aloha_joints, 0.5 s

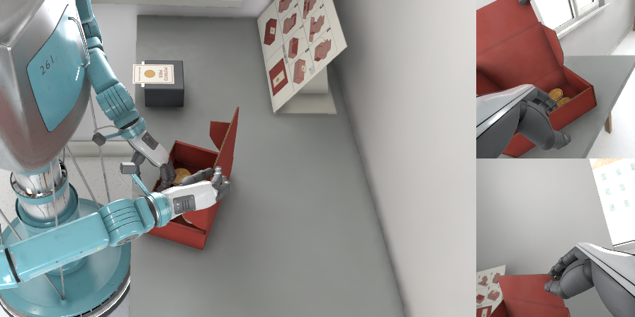R joints 21 48 -39 110 65 -9 43, 485 -115 1062, 19 89 -40, 95 -6 31, 2, tips 15 35 125, 21 53 126, 4 52 125. L joints 2 8 -51 108 -16 -67 56, 321 -31 844, -3 -26 -97, -100 7 1, 41, tips 15 -19 124, 21 -75 125, 4 -75 125. Torso joints 406. Base. Camera 567 -756 1956, -4 61 -79, 97 20 11
[0.033, 0.140, -0.896, 1.890, -0.274, -1.167, 0.974, 0.43, 0.015, -0.019, 0.124, 0.021, -0.075, 0.125, 0.004, -0.075, 0.125, 0.360, 0.843, -0.673, 1.925, 1.128, -0.158, 0.755, 0.02, 0.015, 0.035, 0.125, 0.021, 0.053, 0.126, 0.004, 0.052, 0.125, 0.406, 0.000, 0.000, 0.000]

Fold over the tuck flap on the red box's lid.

[0.033, 0.140, -0.896, 1.889, -0.274, -1.167, 0.974, 0.43, 0.015, -0.019, 0.125, 0.021, -0.074, 0.125, 0.004, -0.075, 0.125, 0.412, 0.913, -0.945, 1.860, 0.976, 0.352, 0.630, 0.00, 0.018, 0.063, 0.113, 0.020, 0.036, 0.116, 0.005, 0.043, 0.121, 0.406, 0.000, 0.000, 0.000]
